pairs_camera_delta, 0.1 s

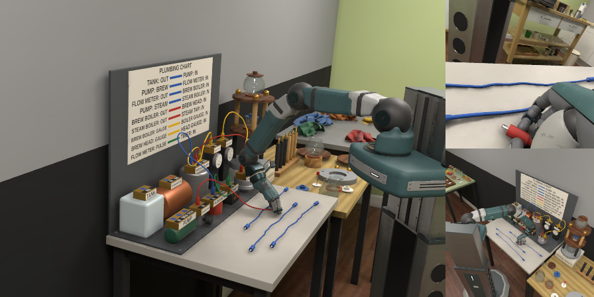R 205 245 2037, 28 88 37, 31 28 -91, 2, tips 18 34 106, 18 59 108, 7 44 67. Base. Camera 777, 6 -96 -27

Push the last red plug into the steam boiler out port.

position x=-2 y=-10 z=-5 rotation rx=+0.0 ry=-0.2 rz=-0.1 grip=-2 thumb thumb_x=+1 thumb_y=+10 thumb_z=-5 index index_x=+2 index_y=-10 index_z=-5 middle middle_x=+0 middle_y=+0 middle_z=+0 | base forward=+0 left=+0 turn_left=+0.0
